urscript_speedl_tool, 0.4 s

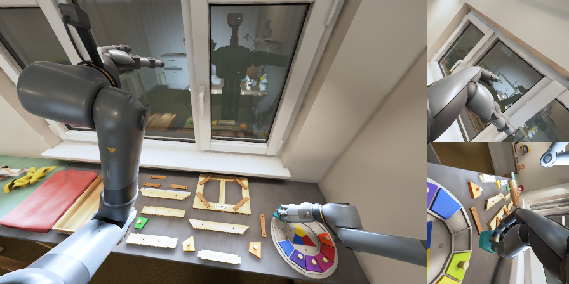R 320 659 298, -11 83 55, -99 -5 -12, 5, tips 17 35 123, 25 60 125, 6 54 124, -14 43 56. L -180 63 409, 52 8 85, 84 10 -53, 96, tips 17 13 122, 29 -106 123, 6 -107 125, -18 -107 121. Base. Camera 767, 0 63 78, 100 0 0

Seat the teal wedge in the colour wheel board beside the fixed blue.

speedl(in_tool([0.042, 0.016, -0.019, -0.42, 0.02, -0.57]), a=5) # right
rq_move(255) # right
set_thumb([0.000, 0.000, 0.000]) # right
set_index([0.000, 0.000, 0.000]) # right
set_middle([0.000, 0.000, 0.000]) # right
set_ring([0.000, 0.000, 0.000]) # right
speedl(in_tool([0.000, 0.000, 0.000, 0.00, 0.00, 0.00]), a=5) # left
rq_move(0) # left
set_thumb([0.000, 0.000, 0.000]) # left
set_index([0.000, 0.000, 0.000]) # left
set_middle([0.000, 0.000, 0.000]) # left
set_ring([0.000, 0.000, 0.000]) # left
set_base([0.000, 0.000, 0.000])
